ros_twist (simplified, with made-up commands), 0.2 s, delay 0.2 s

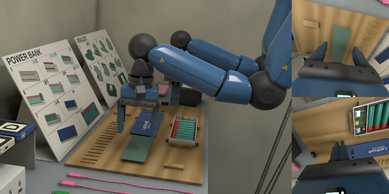R 440 -160 67, 0 1 -100, 2 100 1, 5. L 511 206 84, 0 0 -100, 100 0 0, 79. Base. Camera 359 1089 435, 14 -95 -28, -98 -17 7

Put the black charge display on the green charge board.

right_twist: {linear: {x: 0.077, y: -0.215, z: -0.005}, angular: {x: 0.02, y: 0.03, z: -0.08}}
right_gripper: {position: 0.024}
left_twist: {linear: {x: 0.000, y: 0.000, z: 0.000}, angular: {x: 0.00, y: 0.00, z: 0.00}}
left_gripper: {position: 0.079}
cmd_vel: {linear: {x: 0.000, y: 0.000}, angular: {z: 0.00}}
